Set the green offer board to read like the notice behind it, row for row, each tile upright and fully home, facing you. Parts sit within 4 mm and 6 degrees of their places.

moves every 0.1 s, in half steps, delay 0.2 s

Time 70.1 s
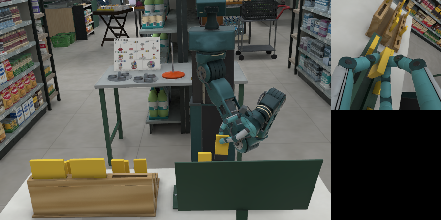C522 R544646535414551502502500600006t500481652i506504647m494504648e574672581

R499514492498498500500
hold
hold
hold
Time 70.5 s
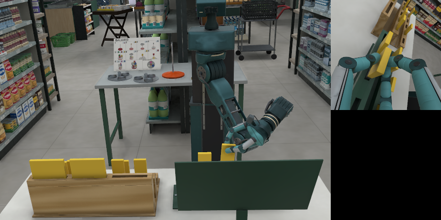C522 R547651530414551502502500600006t500481652i506504647m494504648e574672582

hold
R500502502
R503504504498500502500
R507510503
R506518501
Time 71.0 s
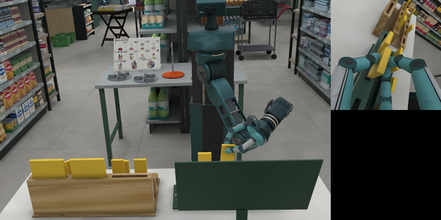C522 R546651530414550501502501600006t500481652i506504647m494504648e573673582

R498520498499500492500
R488520500500500484500
R488522500500500486500
R494524501
